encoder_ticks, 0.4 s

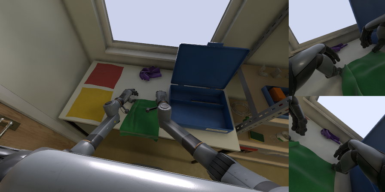R joints 18 10 -52 59 -50 -33 95, 598 -1 826, 37 8 -93, 92 7 38, 23, tips 17 27 124, 25 66 125, 6 66 125, -14 66 121. L joints 2 13 -17 62 -47 14 78, 583 159 825, 40 -41 -82, -88 8 -47, 22, tips 17 -28 123, 25 -66 125, 6 -66 124, -14 -66 121. Torso joints 814. Base. Head 10 56. Camera 120 12 1557, 55 10 -83, 17 -99 0
2257,2164,1457,2719,1474,1673,3132,23,17,27,124,25,66,125,6,66,125,-14,66,121,2066,2199,1853,2757,1508,2209,2931,22,17,-28,123,25,-66,125,6,-66,124,-14,-66,121,814,0,0,2048,2161,2686

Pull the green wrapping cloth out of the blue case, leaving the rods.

2264,2157,1457,2698,1462,1681,3148,23,17,27,124,25,67,125,6,66,125,-15,66,121,2072,2192,1858,2745,1511,2213,2921,22,16,-27,123,26,-66,125,6,-66,124,-14,-66,120,814,0,0,2048,2160,2686
